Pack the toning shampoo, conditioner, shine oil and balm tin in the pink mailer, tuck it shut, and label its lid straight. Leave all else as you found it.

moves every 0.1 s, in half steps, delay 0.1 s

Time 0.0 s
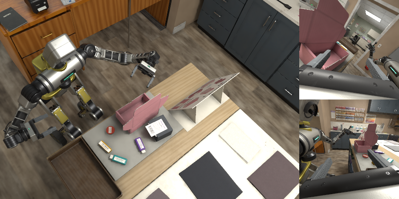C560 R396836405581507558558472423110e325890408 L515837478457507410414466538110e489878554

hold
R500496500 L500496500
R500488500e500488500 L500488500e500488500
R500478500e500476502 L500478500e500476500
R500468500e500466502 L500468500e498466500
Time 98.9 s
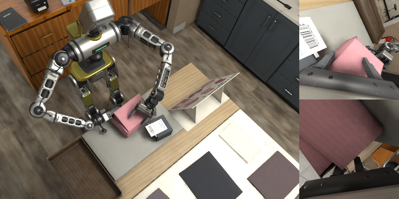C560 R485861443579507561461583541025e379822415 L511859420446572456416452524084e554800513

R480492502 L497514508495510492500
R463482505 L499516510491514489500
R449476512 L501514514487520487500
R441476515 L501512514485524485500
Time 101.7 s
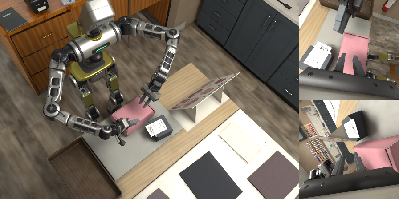C560 R516842407576544548456589487029e408804404 L519836435458582461432500573024e561785526

R548550460476500500500
R539564485486500499500
R528560502494502499500
R519544508
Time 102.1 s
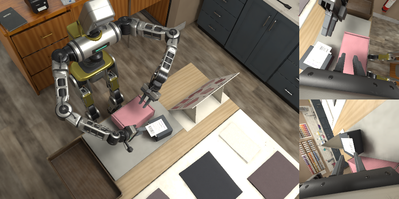C560 R525854402576550543456587476029e419809407 L519836435458582461432500573024e561785526

R510524505 L500500500
hold
hold
hold
R511508507
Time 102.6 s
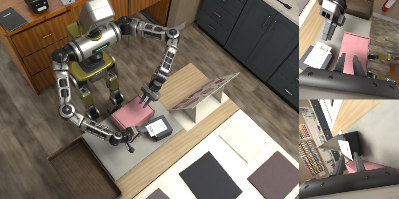C560 R526857403576550542456587476029e420811408 L519836435458582461432500573024e561785526

R525516514498498500500
R533522519
R533522519
R525518514
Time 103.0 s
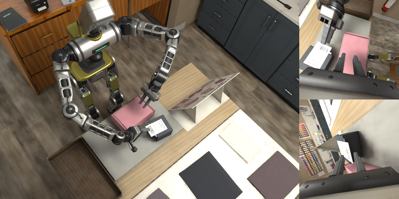C560 R532861406576550542457587475029e427813410 L519836435458582461432500573024e561785526

R517510509500500500492
R510498505
R504488502500500500485
R502484500
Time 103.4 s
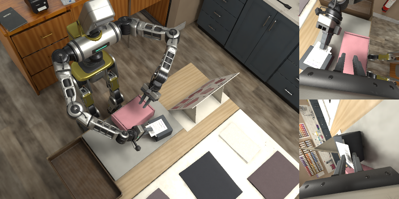C560 R535862408576550543457587475021e430814411 L519836435458582461432500573024e561785526

R502484500
hold
hold
hold
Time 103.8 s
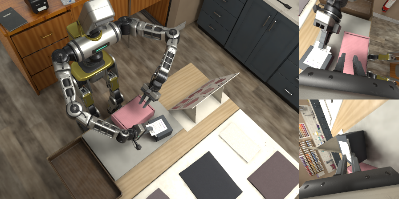C560 R535859408576550542457587475014e429812411 L519836435458582461432500573024e561785526

R500500500500500500486
hold
hold
hold
